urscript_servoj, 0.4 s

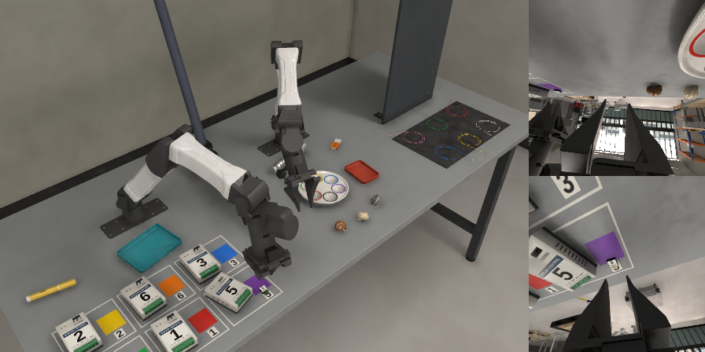R joints 15 40 64 59 96 25, 519 -178 60, 31 -4 -95, 19 98 3, 30. L joints 39 7 118 11 105 10, 412 64 70, 68 -22 -70, 37 93 7, 34. Camera 1183 -716 1060, -60 49 -63, 64 76 -2
servoj([0.2604, 0.7010, 1.1118, 1.0356, 1.6838, 0.4432]) # right
rq_move(152) # right
servoj([0.6775, 0.1244, 2.0657, 0.1869, 1.8302, 0.1701]) # left
rq_move(138) # left

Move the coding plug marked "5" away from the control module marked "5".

servoj([0.2620, 0.7010, 1.1117, 1.0261, 1.6890, 0.4442]) # right
rq_move(150) # right
servoj([0.6777, 0.1245, 2.0671, 0.1854, 1.8305, 0.1701]) # left
